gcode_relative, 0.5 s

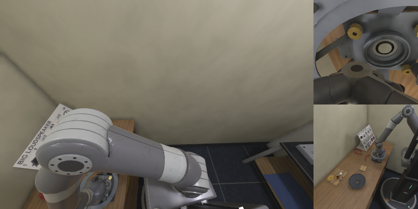R 142 424 70, 35 -16 -92, 30 95 -5, 35, tips 0 29 122, 30 -53 61, 0 87 177, -30 -55 58. Base. Camera 14 143 865, 64 -13 -75, -20 -98 0

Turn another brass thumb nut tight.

G91 G1 X-16.9 Y21.0 Z16.4 A0.0 B0.0 C0.0 S18.1
M100 (thumb) 0.0 -0.4 1.1
M100 (base) 0.5 0.0 -0.1
